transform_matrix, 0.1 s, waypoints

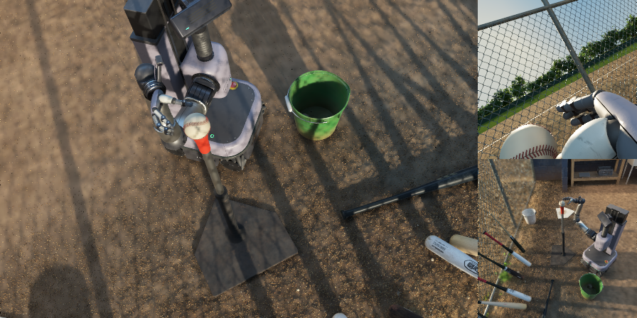R 228 -485 1010, 99 -15 -7, -13 -97 23, 81, tips 12 -10 103, 18 88 104, 3 89 105, -11 90 102. Camera 696 -1018 2029, -23 39 -89, 94 33 -10
matrix: 0.101 -0.129 0.986 0.228 0.213 -0.966 -0.149 -0.485 0.972 0.225 -0.070 1.010; gripper: 0.081; thumb: 0.012 -0.010 0.103; index: 0.018 0.088 0.104; middle: 0.003 0.089 0.105; ring: -0.011 0.090 0.102

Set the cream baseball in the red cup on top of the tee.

matrix: 0.102 -0.130 0.986 0.188 0.212 -0.966 -0.149 -0.480 0.972 0.225 -0.071 1.019; gripper: 0.080; thumb: 0.013 -0.010 0.103; middle: 0.003 0.089 0.106; ring: -0.011 0.089 0.102
